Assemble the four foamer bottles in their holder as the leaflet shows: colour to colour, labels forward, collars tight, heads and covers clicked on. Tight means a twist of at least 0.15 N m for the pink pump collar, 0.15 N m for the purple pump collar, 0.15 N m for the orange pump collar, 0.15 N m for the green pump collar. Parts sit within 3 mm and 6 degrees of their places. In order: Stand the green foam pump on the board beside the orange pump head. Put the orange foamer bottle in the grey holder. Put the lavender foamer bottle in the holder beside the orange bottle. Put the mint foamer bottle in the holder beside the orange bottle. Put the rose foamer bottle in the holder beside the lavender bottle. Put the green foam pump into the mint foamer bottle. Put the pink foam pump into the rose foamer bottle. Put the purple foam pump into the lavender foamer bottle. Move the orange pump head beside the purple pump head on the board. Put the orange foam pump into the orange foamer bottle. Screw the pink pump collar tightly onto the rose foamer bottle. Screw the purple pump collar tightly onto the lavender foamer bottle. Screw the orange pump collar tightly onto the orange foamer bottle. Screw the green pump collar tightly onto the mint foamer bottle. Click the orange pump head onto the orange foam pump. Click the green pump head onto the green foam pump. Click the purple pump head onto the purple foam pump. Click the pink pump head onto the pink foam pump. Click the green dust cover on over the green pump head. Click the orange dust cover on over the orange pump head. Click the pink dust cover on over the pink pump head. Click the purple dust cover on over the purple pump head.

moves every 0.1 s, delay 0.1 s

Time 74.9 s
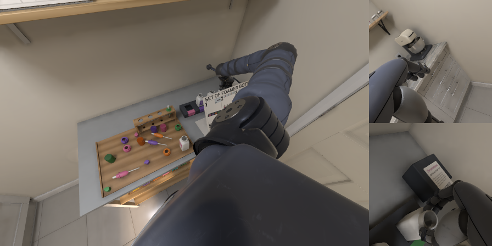C555 R567644427503600499570499571025t515526624i523565625m506566625r490543556l478541551e573550348 L359577203467594510590534474096t515512623i521394624m504394625r487393622l472396602e426529116 E446555

Rt501510498i500495499m500494498
Rt501500500i500499500m500499500
Rt500499500i500502500m500501500
Rt500498500i499503500m500503500
Rt500497500i500504500m500504500
Rt500492500i500509500m500509500r500499502l500499501
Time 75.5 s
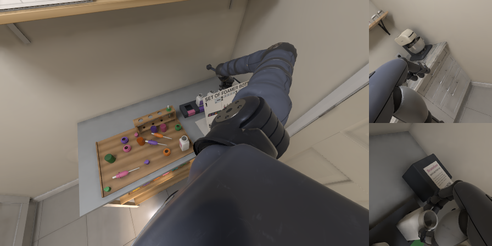C555 R567644427503600499570499571031t515523624i523568625m506569625r490543556l478541551e573550348 L359577203467594510590534474096t515512623i521394624m504394625r487393622l472396602e426529116 E446555

Rt500485500i500517500m500516500r500496504l501498505
Ri500515500m500514500r500499505l500499504
Rm500509500r500499503l500499503
Rr500501504l500499504
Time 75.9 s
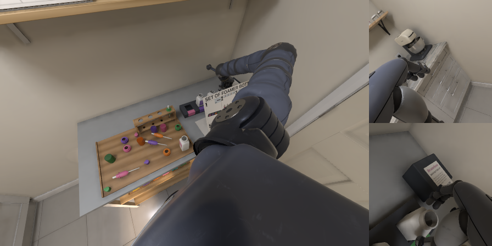C555 R567644427503600499570499571061t515509624i524585625m507585625r490541560l478540555e573550348 L359577203467594510590534474096t515512623i521394624m504394625r487393622l472396602e426529116 E446555

Rl501499504
Rr500501503l501500504
Rr500500502
hold
Rr500499501
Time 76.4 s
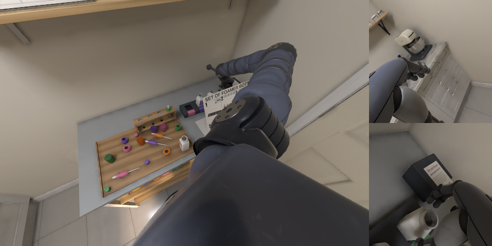C555 R567644427503600499570499571063t515508624i524585625m507586625r490541565l479539560e573550348 L359577203467594510590534474096t515512623i521394624m504394625r487393622l472396602e426529116 E446555

Rr500499501
R500489500
R500471500
R500456500
R500449500
